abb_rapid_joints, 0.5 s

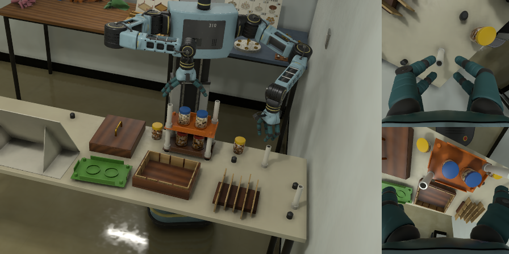R joints 97 43 -93 121 95 -88 -13, 383 -109 305, 0 0 -100, -2 100 0, 112, tips 19 -90 116, 19 90 116, -19 90 116, -19 -90 117. L joints 70 52 -84 93 -103 80 -123, 498 257 169, 0 0 -100, -96 -28 0, 34, tips 18 25 131, 19 -25 131, -19 -25 131, -19 24 131. Torso joints 799. Base. Camera 1979 -381 1247, -81 16 -56, 13 99 9
T_ROB_R: MoveAbsJ [97.0,42.9,-93.4,121.3,94.8,-88.2,-13.1], vmax, fine, tool0;
T_ROB_R: g_MoveTo 111.7;
T_ROB_R: Set_thumb [18.6,-90.2,116.1];
T_ROB_R: Set_index [18.6,89.9,116.4];
T_ROB_R: Set_middle [-18.6,89.8,116.4];
T_ROB_R: Set_ring [-18.6,-89.6,116.7];
T_ROB_L: MoveAbsJ [70.4,51.7,-84.4,92.6,-102.6,80.4,-122.5], vmax, fine, tool0;
T_ROB_L: g_MoveTo 33.5;
T_ROB_L: Set_thumb [18.5,24.8,130.9];
T_ROB_L: Set_index [18.6,-24.9,130.9];
T_ROB_L: Set_middle [-18.6,-25.2,131.4];
T_ROB_L: Set_ring [-18.6,24.4,130.7];
Set_torso [799.2];
Set_base [0.0,0.0,0.0];

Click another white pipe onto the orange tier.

T_ROB_R: Set_thumb [18.6,-89.4,116.5];
T_ROB_R: Set_index [18.6,89.9,116.6];
T_ROB_R: Set_middle [-18.6,90.1,116.7];
T_ROB_R: Set_ring [-18.6,-89.9,116.4];
T_ROB_L: MoveAbsJ [68.5,54.7,-83.0,92.4,-102.8,79.6,-102.5], vmax, fine, tool0;
T_ROB_L: g_MoveTo 33.7;
T_ROB_L: Set_thumb [18.5,24.1,130.5];
T_ROB_L: Set_index [18.6,-25.5,131.0];
T_ROB_L: Set_middle [-18.6,-24.7,131.2];
T_ROB_L: Set_ring [-18.6,24.7,130.8];
Set_base [0.1,0.0,0.0];
